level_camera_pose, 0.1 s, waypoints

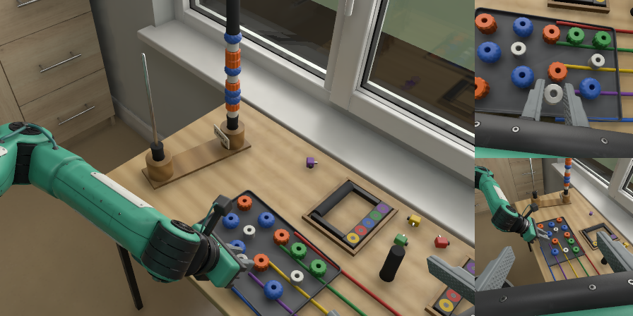R 157 423 227, -32 44 84, 89 -16 43, 110. L 16 752 478, 53 75 41, 61 0 -79, 25. Base. Camera 817, 1 71 70, 100 -1 0
R539606307468544584589484543110 L504688370553575541561500421025 B500500500

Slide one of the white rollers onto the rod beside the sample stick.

L498671376554574540560500420000
